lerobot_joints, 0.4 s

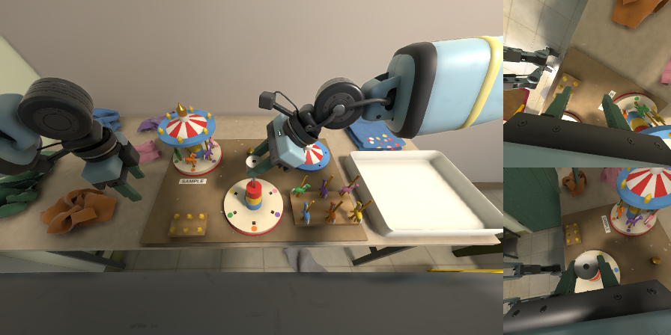R joints 139 34 -116 116 -58 33 153, 427 -4 230, 0 65 -76, 100 2 2, 37. L joints 115 64 -86 126 94 -94 -12, 399 282 186, -1 -1 -100, 96 29 -1, 58. Torso joints 432. Base. Head 0 51. Camera 176 0 536, 62 0 -78, 0 -100 0
{"right_j1.pos": 138.9, "right_j2.pos": 33.9, "right_j3.pos": -115.6, "right_j4.pos": 116.4, "right_j5.pos": -58.3, "right_j6.pos": 33.5, "right_j7.pos": 152.7, "right_grip.pos": 33, "left_j1.pos": 114.9, "left_j2.pos": 64.3, "left_j3.pos": -85.9, "left_j4.pos": 125.6, "left_j5.pos": 93.8, "left_j6.pos": -93.6, "left_j7.pos": -11.7, "left_grip.pos": 53, "t1.pos": 432.0, "forward.pos": 0.0, "left.pos": 0.0, "turn_left.pos": 0.0, "pan.pos": 0.0, "tilt.pos": 51.5}

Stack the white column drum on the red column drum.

{"right_j1.pos": 134.0, "right_j2.pos": 31.9, "right_j3.pos": -121.4, "right_j4.pos": 116.4, "right_j5.pos": -65.0, "right_j6.pos": 25.5, "right_j7.pos": 153.7, "right_grip.pos": 22, "left_j1.pos": 114.9, "left_j2.pos": 64.3, "left_j3.pos": -85.9, "left_j4.pos": 125.6, "left_j5.pos": 93.8, "left_j6.pos": -93.6, "left_j7.pos": -11.7, "left_grip.pos": 53, "t1.pos": 432.0, "forward.pos": 0.0, "left.pos": 0.0, "turn_left.pos": 0.0, "pan.pos": 0.0, "tilt.pos": 51.4}
